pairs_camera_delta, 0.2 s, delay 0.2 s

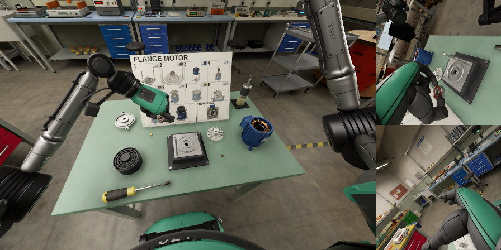R 31 -354 273, -100 9 0, -8 -82 56, 96, tips 15 -12 123, 21 106 124, 4 106 125, -13 107 122, -28 104 102. L -93 -19 446, 8 41 91, -95 -25 20, 15, tips 17 -25 107, 17 -66 108, 6 -45 63, -10 -43 56, -22 -42 51. Base. Head -9 42. Camera 495, 2 -65 -76

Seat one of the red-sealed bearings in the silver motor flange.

R: position x=+0 y=+0 z=+0 | L: position x=+72 y=+53 z=+32 rotation rx=-0.7 ry=+9.1 rz=+10.3 grip=-15 thumb thumb_x=-1 thumb_y=-2 thumb_z=-2 index index_x=+1 index_y=+4 index_z=-2 middle middle_x=+0 middle_y=+1 middle_z=+3 ring ring_x=+0 ring_y=+1 ring_z=+2 little little_x=+1 little_y=+1 little_z=+2 | base forward=+0 left=+0 turn_left=+0.0
